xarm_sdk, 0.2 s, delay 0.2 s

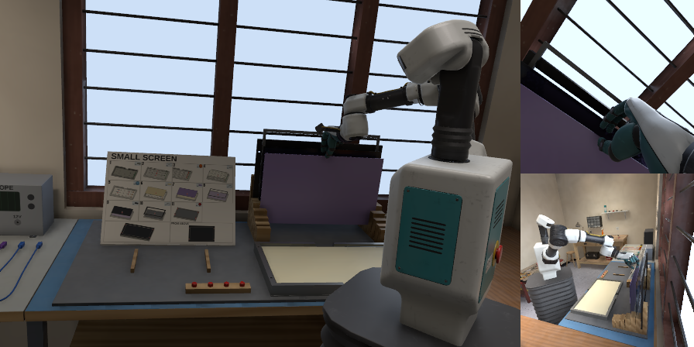R 531 -561 1135, 36 -35 -87, 63 -60 50, 15, tips 15 32 124, 23 61 125, 6 61 125, -10 40 66, -21 39 60. Base. Camera -171 829 1433, 56 -79 -25, -80 -59 8
arm.set_servo_cartesian([531.4, -561.0, 1134.6, 150.2, 0.2, 46.3])
arm.set_gripper_position(129)
arm.move_thumb(15.1, 31.7, 124.0)
arm.move_index(23.4, 61.3, 125.3)
arm.move_middle(6.3, 61.3, 124.8)
arm.move_ring(-9.6, 39.8, 65.7)
arm.move_little(-21.4, 38.7, 59.7)
base.move(0.0, 0.0, 0.0)

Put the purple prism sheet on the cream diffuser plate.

arm.set_servo_cartesian([534.0, -559.0, 1114.1, 150.3, 0.3, 46.3])
arm.set_gripper_position(61)
arm.move_thumb(15.1, 35.7, 124.0)
arm.move_index(23.4, 56.3, 125.3)
arm.move_middle(6.3, 57.3, 124.8)
arm.move_ring(-9.7, 39.9, 65.7)
arm.move_little(-21.2, 38.6, 59.6)
base.move(0.0, 0.1, 0.0)
